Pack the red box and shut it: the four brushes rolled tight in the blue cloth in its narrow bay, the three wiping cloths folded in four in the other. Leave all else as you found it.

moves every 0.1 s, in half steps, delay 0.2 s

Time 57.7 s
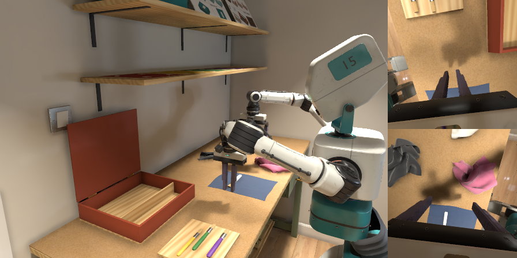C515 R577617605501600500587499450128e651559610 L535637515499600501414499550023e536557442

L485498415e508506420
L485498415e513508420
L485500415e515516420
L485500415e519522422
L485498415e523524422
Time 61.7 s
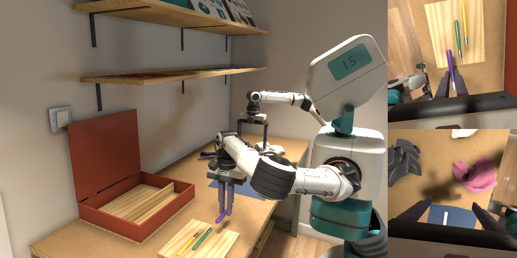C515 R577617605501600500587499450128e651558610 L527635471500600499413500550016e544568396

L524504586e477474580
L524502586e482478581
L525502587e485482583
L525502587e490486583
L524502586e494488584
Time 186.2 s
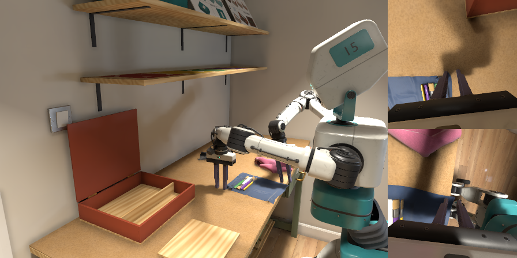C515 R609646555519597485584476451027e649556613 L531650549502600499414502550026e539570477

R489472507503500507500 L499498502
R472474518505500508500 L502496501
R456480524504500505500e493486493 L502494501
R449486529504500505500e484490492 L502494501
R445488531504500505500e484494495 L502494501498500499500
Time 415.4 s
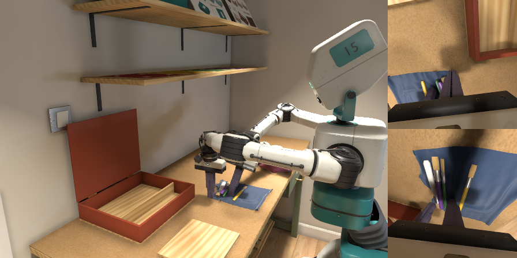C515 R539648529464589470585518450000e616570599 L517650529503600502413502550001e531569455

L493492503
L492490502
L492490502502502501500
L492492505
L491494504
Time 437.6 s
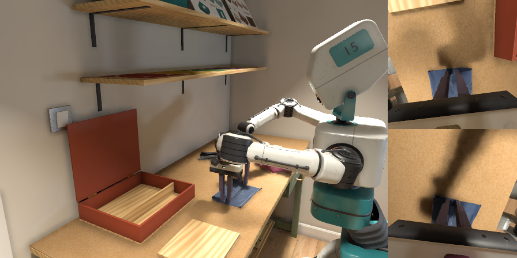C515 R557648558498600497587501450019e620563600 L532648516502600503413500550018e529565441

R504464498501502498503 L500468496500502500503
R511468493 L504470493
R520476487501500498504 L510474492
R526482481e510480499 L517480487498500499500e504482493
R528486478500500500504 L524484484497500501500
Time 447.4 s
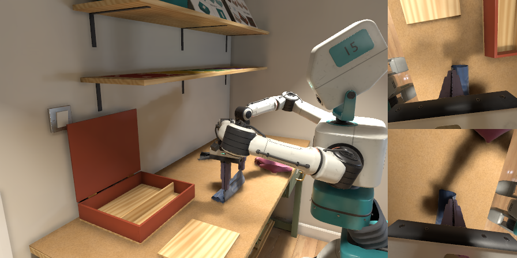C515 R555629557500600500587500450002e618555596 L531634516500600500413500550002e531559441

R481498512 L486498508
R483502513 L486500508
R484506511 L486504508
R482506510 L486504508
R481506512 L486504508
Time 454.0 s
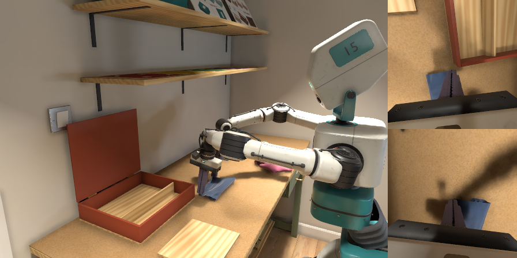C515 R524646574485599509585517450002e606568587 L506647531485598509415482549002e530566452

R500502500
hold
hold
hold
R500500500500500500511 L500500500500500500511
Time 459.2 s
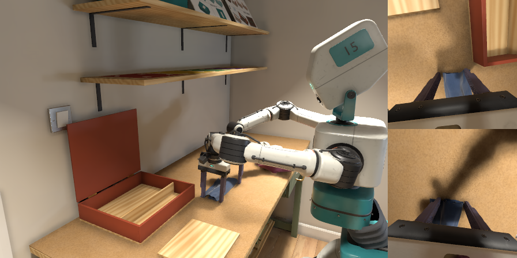C515 R545649566496600502587504450075e614566596 L518649522495600503414495550075e529568447

hold
L500500500500500500496
hold
R502500501501500498496
hold
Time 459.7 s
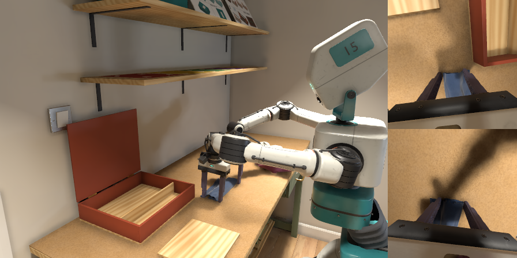C515 R544649566495600502587505450071e614566596 L518649522495600503414495550067e529568447

R500500500500500500500
R500500500499500502497
hold
hold
hold
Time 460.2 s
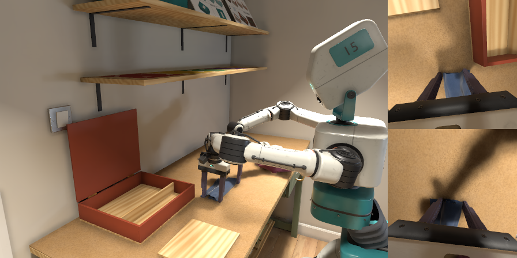C515 R545649566496600502587505450064e614566596 L518649522495600503414495550067e529568447

R500500500501500498496 L500500500500500500496
hold
R498500499500500500497
hold
R500500500
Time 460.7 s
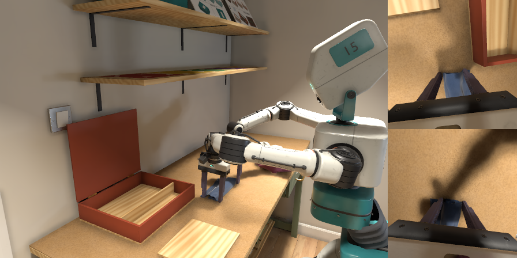C515 R545649566496600502587504450057e614566596 L518649522495600503414495550067e529568447

L500500500500500500496
hold
L500500500500500500497
hold
hold
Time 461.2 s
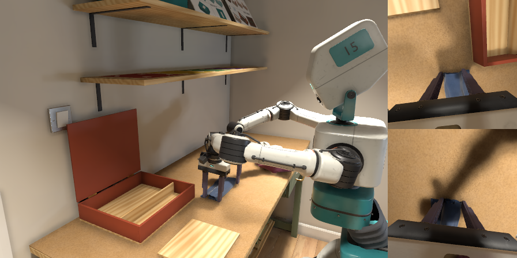C515 R545649566496600502587505450057e614567596 L518649522495600503414495550056e529568447

R500500500500500500496 L500500500500500500496
L500502500
L500502500500500500497
hold
R499502502500500500497
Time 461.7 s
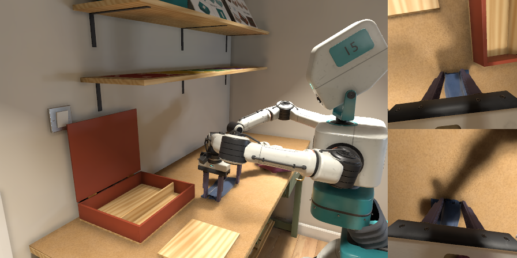C515 R545649566496600502587505450053e614567596 L518650522495600503414495550049e529568447

hold
R500500500
hold
R500500500500500500496 L500500500500500500496
hold
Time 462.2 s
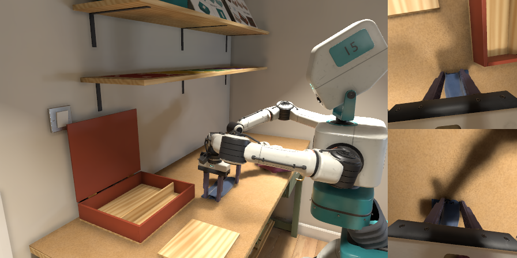C515 R545650566496600502587504450050e614567596 L518650522495600503414495550049e529568447

R500502500500500500497
L500500500500500500497
hold
hold
R500500500500500500496 L500500500500500500496
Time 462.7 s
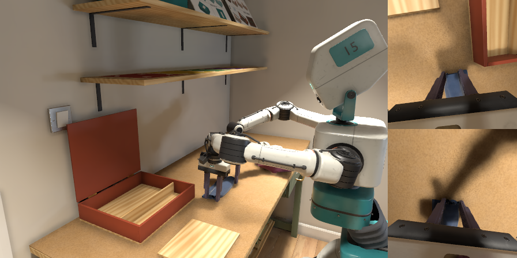C515 R544650566496600502587505450043e614567596 L518650523495600503414495550042e529568447

L500502500
R500500500500500500497 L500502500500500500497
hold
hold
hold
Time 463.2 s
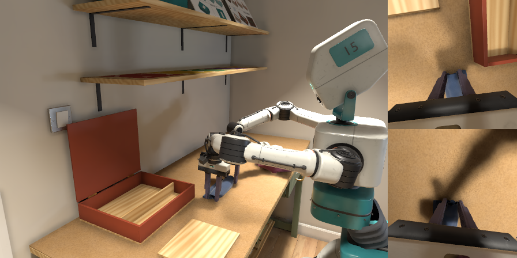C515 R545650566496600502587505450036e614567596 L518650523495600503414495550035e529568447

R500500500500500500496 L500500500500500500496
hold
R500500500500500500497 L500500500500500500497
hold
hold
hold
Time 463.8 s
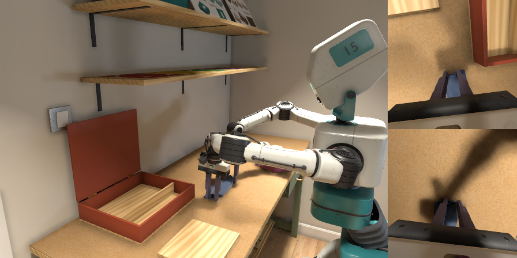C515 R545650566496600502587505450030e614567596 L518650523495600503414495550028e529568447

R500500500500500500496 L500500500500500500496
hold
R500500500500500500497
hold
hold
hold
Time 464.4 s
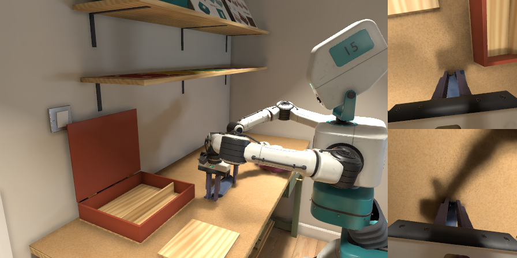C515 R545650566496600502587505450023e614567596 L518650523495600503414495550024e529568447

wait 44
R500500500500500500496 L500500500500500500496
hold
hold
L500500500500500500497
R500500500500500500497
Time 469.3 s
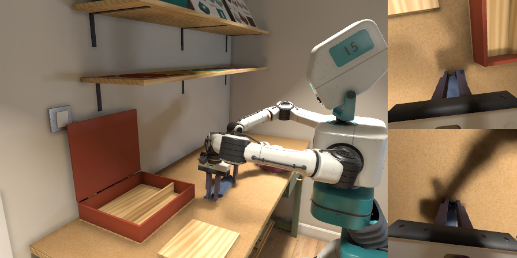C515 R545650566496600502587505450023e614567596 L518650523495600503414495550019e529568447

hold
R500502500500500500496 L500500500500500500496
hold
R500502500500500500497 L500500500500500500497
hold
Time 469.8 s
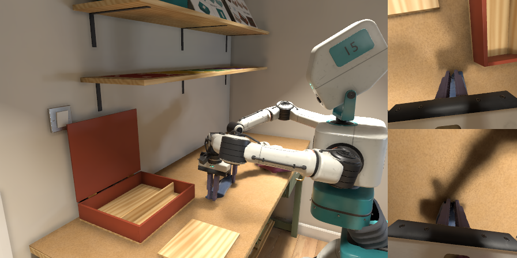C515 R544650566496600502587505450014e614567596 L518650523495600503414494550013e529568447

R500500500500500500497 L500500500500500500497
hold
R500502500500500500497 L500502500500500500497
hold
R502502501501500498497
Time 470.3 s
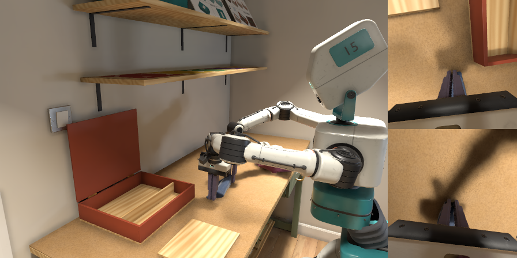C515 R544650566495600502587505450011e614567596 L518650523495600503414494550005e529568447

hold
hold
R500502500 L498500499498500499506
hold
R500502500500500500506
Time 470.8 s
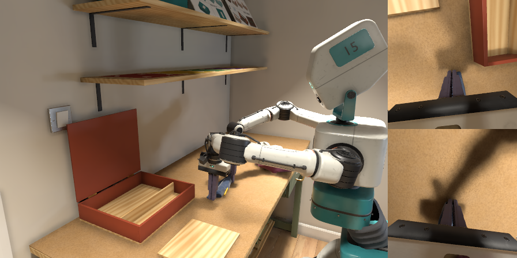C515 R545650566496600502587505450004e614567596 L518650523495600503414494550003e529568447

hold
hold
hold
hold
hold
hold
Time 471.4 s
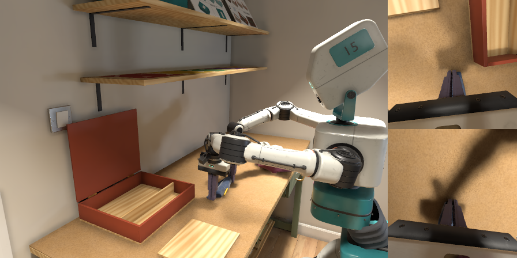C515 R545650566496600502587505450005e614567596 L518650523496600502414495550003e529568448

hold
R500498500 L500498500
R499494502e501490498 L500494500e503490499
R499488502 L500488500
R497482501 L500484500502500501500
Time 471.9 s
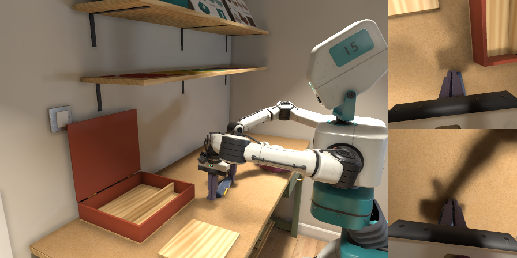C515 R545649566496600502587505450005e614567596 L518649523496600502414495550003e529568448

R499482502 L500482500
R499482502 L500482500
R499482502501502503500 L500482500
R499482502 L500482500501500503500
R499482502502500504500 L500482500
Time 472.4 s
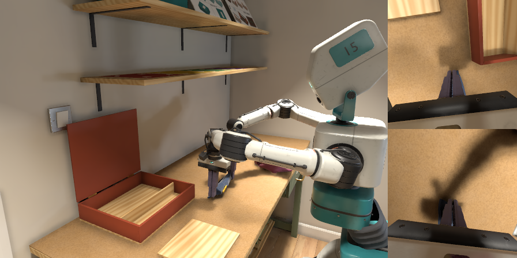C515 R544645567496600502587505450005e614564596 L518645522495600503414494550003e530565447

R500484500 L500482500501500503500
R500484500502500501500 L498484499502500501500
R500482500502500501500 L499484497503500502500
R498482499501500503500 L501482498
R500484500501500503500 L500482500501500503500
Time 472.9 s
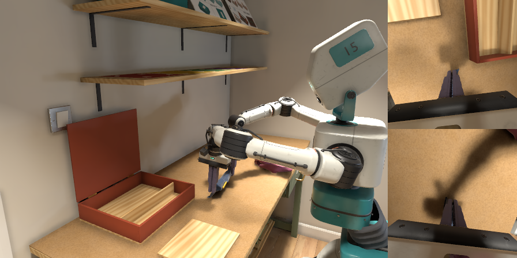C515 R544640567493600504586508450005e616562596 L518640522493600505414492550003e530563446

R499488502 L500488500
R499490502502500501500 L500492500501500503500
R500494500
hold
hold
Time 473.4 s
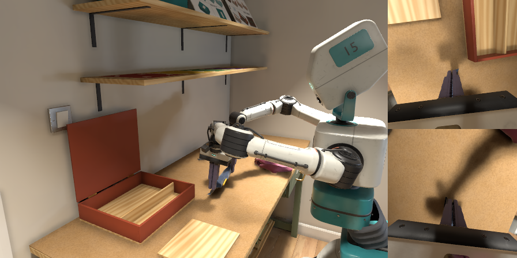C515 R544637567491599505586510450005e617560597 L518637522491599506414489550003e530561444

R503492499501500503500 L500492500
R507482497502500504500 L501482498502500504500
R508472495503500507500e513476501 L502472497503500507500e505478489
R510468495505500508500 L504466498503500507500e507474488
R511464493505500508500 L504462498503500507500
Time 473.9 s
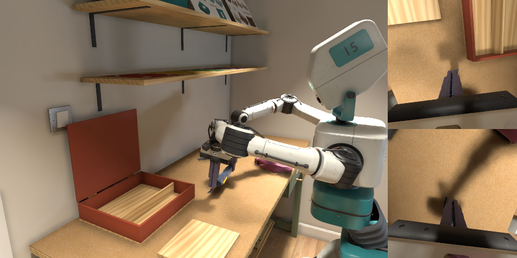C515 R545634567489599506586513450005e618558597 L518634522489599507414487550003e531560443

R511462493505500508500 L504462498505500508500
R511462493505500508500 L502462497505500508500
R511464493503500507500 L503464495503500507500
R510472495502500504500 L504470498503500507500
R507480497502500504500 L501480498
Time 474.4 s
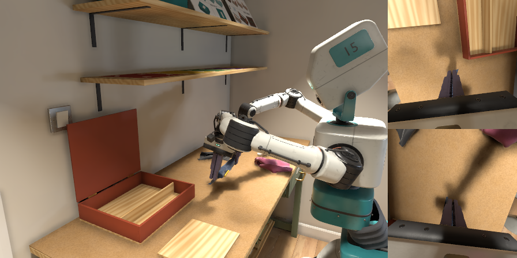C515 R548624565481598511585522451005e623552598 L519624521482598511415479549003e532555439

R503490499 L501490498501500503500
hold
hold
hold
hold
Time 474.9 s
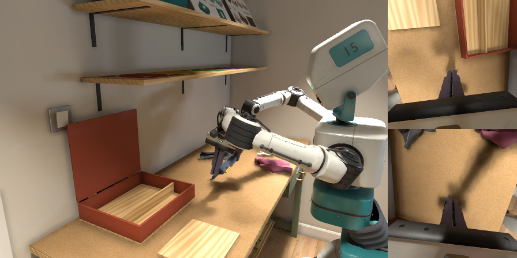C515 R549620564479597512584524451005e625549599 L520620521479597512416476549003e533552438

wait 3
B501500501
B502500503
B503500506
B504500509
B506500511
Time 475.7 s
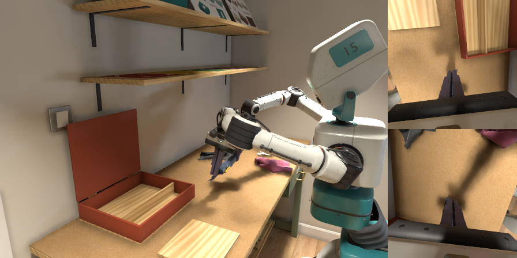C515 R548621564479597512584524452005e624549599 L519620521479597512416476549003e533552438

B507500512
B508500514
B508500516
R500498500 B509500516
B509500516
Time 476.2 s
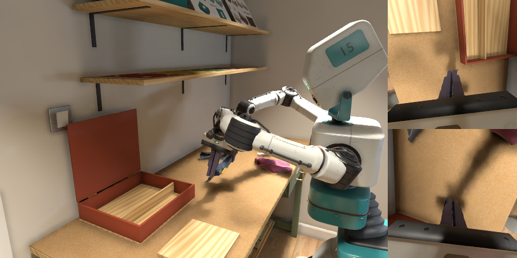C515 R542621561479597511586524455005e616549599 L515620517479597511414476545003e532552434

B509500516
B508500516
B508501515
B507501514
B506500512
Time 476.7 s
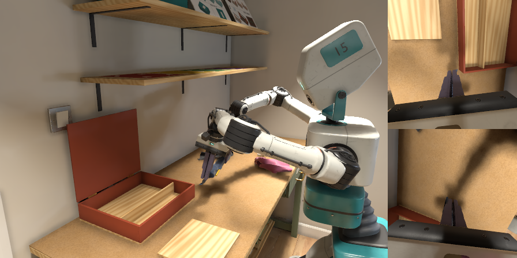C515 R533620557478597509589524461005e605549599 L509620511478597510411476540003e531552430

B505499509
R502500501 B504500506
B503500504
hold
B502500504
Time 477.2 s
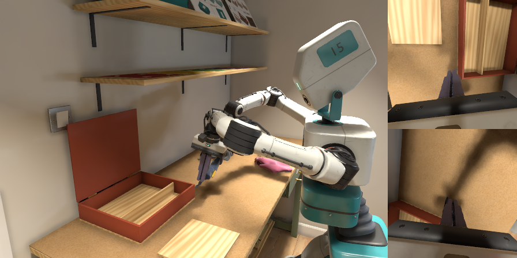C515 R528620554478597508590524464005e598549599 L505620507478597509410476536003e531552427

B504500508
B506500511
B506500512
B505500510
B503500506
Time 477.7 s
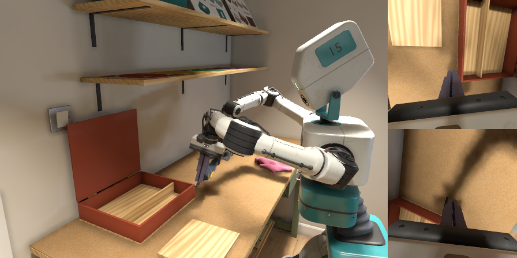C515 R524621552477597508591524466005e593549599 L503620505477597508409476534003e530552425

hold
hold
hold
hold
R494500491500502500500 L494500491
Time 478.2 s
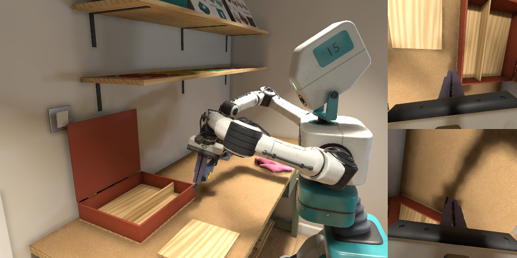C515 R522620550477597507592524468005e590549599 L501620502477597508408476532003e530552423

R488500481 L487500483500502500500
R482500469500504500500 L478502472500504500500
R477500462500506500500 L472500466500506500500
R476502459500506500500 L470500462500506500500
R476502459500504500500 L470500462500506500500
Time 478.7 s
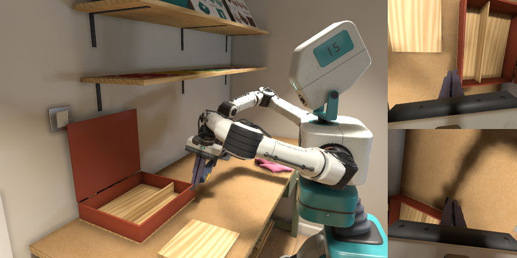C515 R520621547478597508591524466005e587549595 L499621499478597508409476533003e531554420

R475500458502504501500 L469500464499504502500
R475500458501506503500e477496454 L469500464499504502500
R475500458499506502500e478498456 L470502462500506500500
R474500460499506502500e478502456 L471502460500506500500
R475500461500506500500 L470502462500506500500
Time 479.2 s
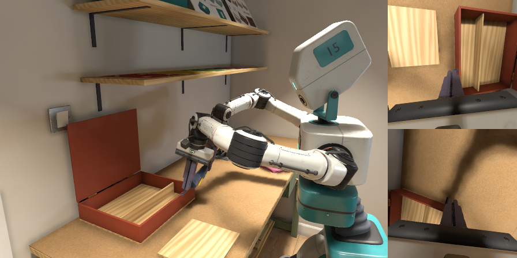C515 R513621535478597510589524462005e579550583 L490621489478597509411476538003e532557412

R476500459500506500500 L470500462500506500500
R475500458 L471500463e508502479
R475502458501504503500 L470500462501504503500e508502479
R476500459501506503500 L469500464501506503500e507506481
R476500459499506502500 L470500462500506500500
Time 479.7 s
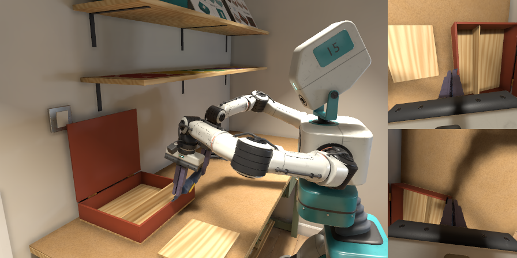C515 R506621524479597510587523457005e573551570 L482621478479597511413476543003e534559406

R474500460500506500500 L470500462500506500500
R472502461500506500500 L470500465500506500500
R471504475 L467504477
R468506491501502503500 L465506492499502502500
R464508508 L461508509499502502500
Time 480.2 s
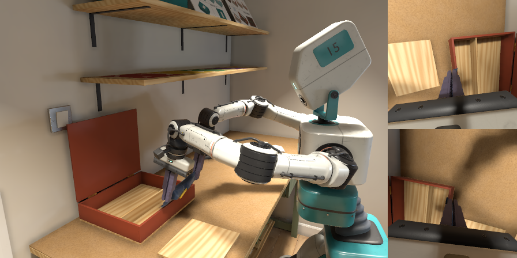C515 R499621513480597512585523452005e569555555 L474621468479597512415476548003e535561402

R477506509 L460510518
R492502505 L475508513
L492500505
hold
hold
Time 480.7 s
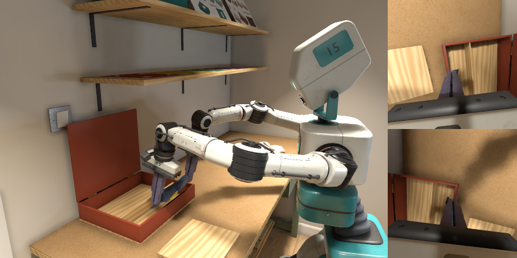C515 R492623513479597512584524452005e567559549 L464623469479597512416476549003e531563408

hold
hold
hold
hold
L498500499
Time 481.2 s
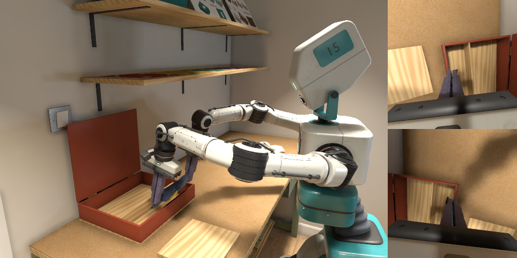C515 R493623513479597512584524452005e567559549 L464623469479597512416476549003e532563408

hold
hold
hold
R497502505496500502500 L498502506
R491504511494498506500 L497504512502500501500
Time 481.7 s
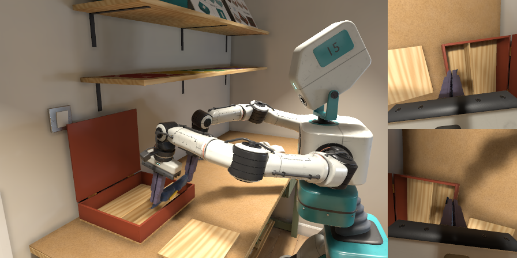C515 R492623513479597512584524452005e567559549 L464623469479597512416476549003e532563408

R487506518493498507500 L494506520502500504500
R484506518489496510500e504494545 L492508523502500504500e495496511
R483508520489496510500 L492514521
R483510520489496510500 L492518516501500503500
R487520513491498506500 L492524509
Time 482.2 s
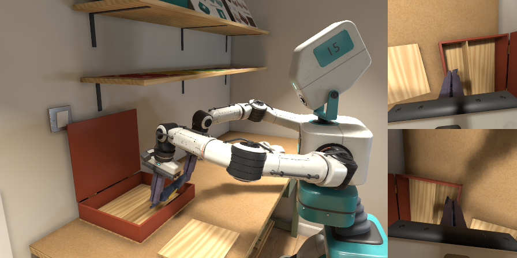C515 R490624516474596507584526452005e568559557 L463625473477596513416474548003e531563410

R490526508492498505500 L491524506502500501500
R490528505495498504500 L491526506
R491528504495498504500 L494528506
R493528503 L495526504
R498530503 L497526501
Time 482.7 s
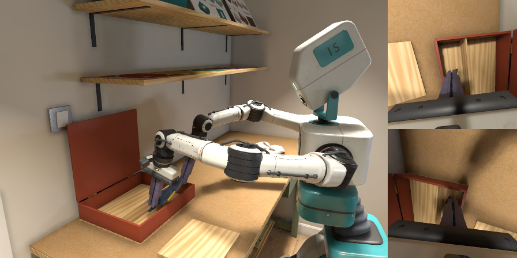C515 R486630520468595499583528452005e568562565 L461631476476596514417473548003e529565413

R497530501 L497528501
R497530501 L498528499
R499526502 L500522500
R499516502 L500514500
R500508500 L500508500
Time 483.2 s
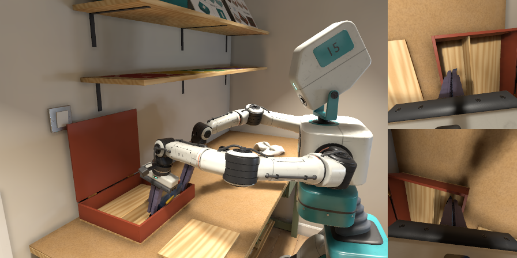C515 R485638520467594497583528452005e567566566 L460638476476596514417472548003e528569413

hold
hold
hold
hold
hold
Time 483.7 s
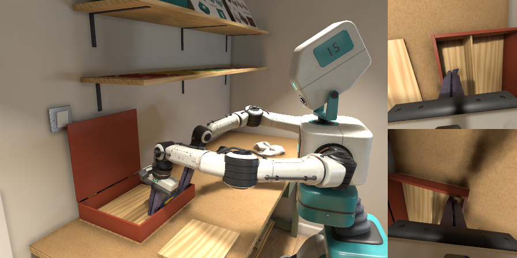C515 R485640520467594497583528452005e567568567 L460640476476596514417472548003e528570413

hold
R498498499
hold
hold
hold
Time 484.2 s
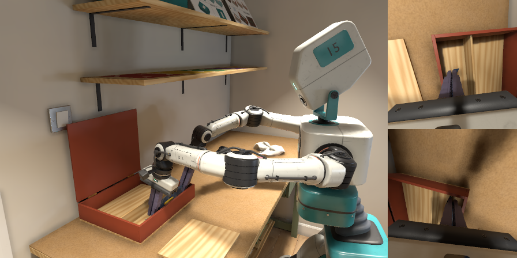C515 R485640520467594497583528452005e567568566 L460640476476596514417472548003e528570413

hold
hold
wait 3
R499502502e501494498 L496502502
R496506502 L495504504501500503500
R492508505501500503500 L492508505
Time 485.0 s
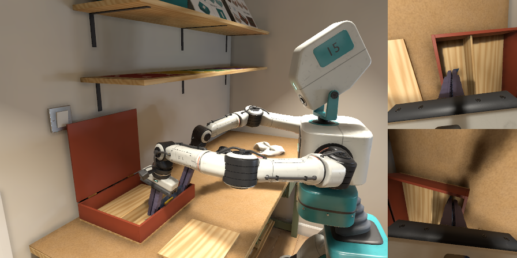C515 R485640520467594497583528452005e567568566 L460640476476596514417472548003e528570413

R491510506502500504500 L490510505502500504500
R490510508502500504500 L489510507502502504500
R490510505501500506500 L489510507502502504500e502498501
R490510505503500507500 L489510507504500505500
R489510507 L486508508503500507500
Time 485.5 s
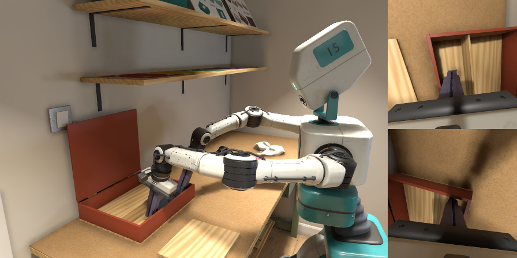C515 R483642522465593498582530452005e567568566 L457643478474595516418469548003e528571414

R487508509502500504500 L487508506501500506500
R487506509503500507500 L487506509501500506500
R486506508503500507500 L487506509504500505500
R486506508504500505500 L486506508504500505500
R490506505502500504500 L490506505504500505500
